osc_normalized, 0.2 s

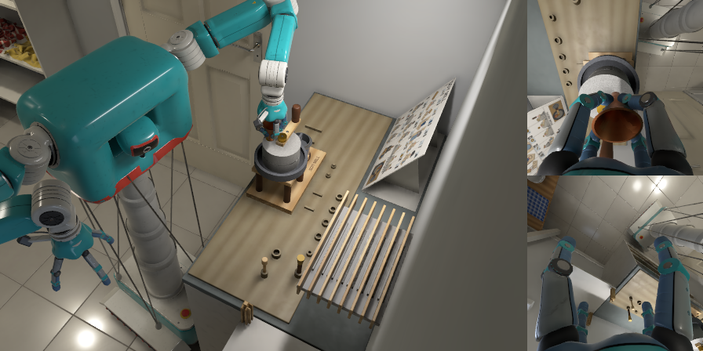R 328 -360 372, -1 0 -100, 0 100 0, 126, tips 0 -73 123, 72 0 123, 0 72 123, -72 0 123. L 364 277 302, 1 0 -100, -57 -82 0, 11, tips 0 14 122, 12 0 122, 0 -11 122, -13 0 122. Base. Camera 952 -543 1279, -39 52 -76, 79 61 1

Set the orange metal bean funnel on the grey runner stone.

[0.000, 0.000, 0.000, 0.000, 0.000, 0.000, -1.00, 0.000, 0.000, 0.000, 0.000, 0.000, 0.000, 0.000, 0.000, 0.000, 0.000, 0.000, 0.000, -0.116, 0.123, -0.003, 0.000, 0.000, 0.000, 1.00, 0.000, 0.000, 0.000, 0.000, 0.000, 0.000, 0.000, 0.000, 0.000, 0.000, 0.000, 0.000, 0.000, 0.000, 0.000]
